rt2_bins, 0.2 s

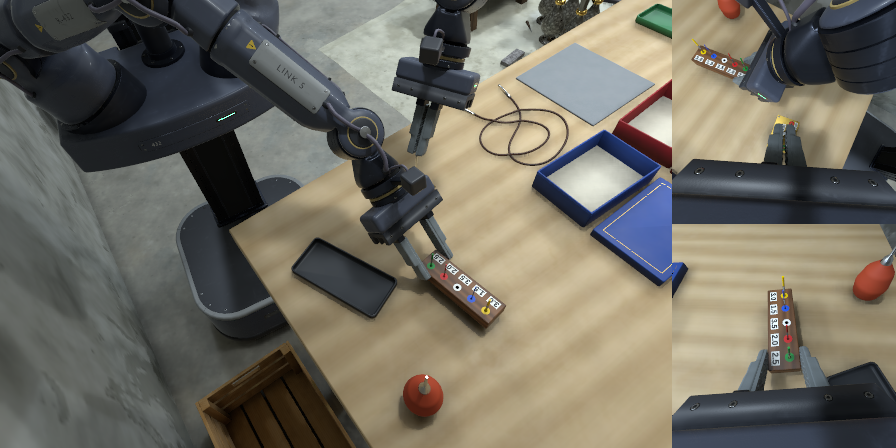R 615 242 36, 68 19 -71, 27 -96 0, 40. L 471 301 124, 29 -44 -85, -83 -55 0, 3. Camera 877 25 625, -55 17 -82, 43 89 -11

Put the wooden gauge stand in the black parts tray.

0 119 123 145 129 129 130 186 128 128 128 128 128 128 242
